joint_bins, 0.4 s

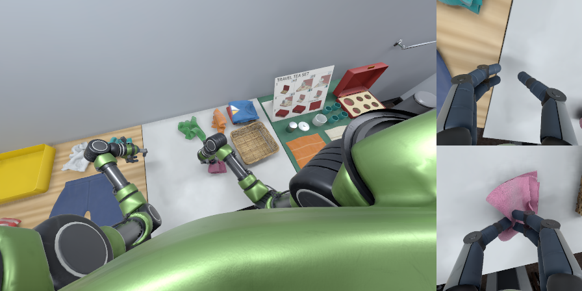R joints -23 -8 109 29 -87 117, 386 -51 862, 0 -14 -99, -3 -99 14, 0, tips 0 -5 143, 12 13 145, -12 12 145. L joints 24 6 100 44 -105 86, 504 324 907, 14 0 -99, 18 -98 2, 28, tips 0 23 146, 12 -22 146, -12 -22 146. Torso joints 697. Base. Camera 92 -16 1682, 42 -12 -90, -27 -96 0

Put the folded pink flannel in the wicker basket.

141 124 153 129 116 145 0 128 128 128 128 128 128 128 128 128 128 128 128 128 128 128 57 128 128 128 128 128 128 128 128 128 128 128 128 128
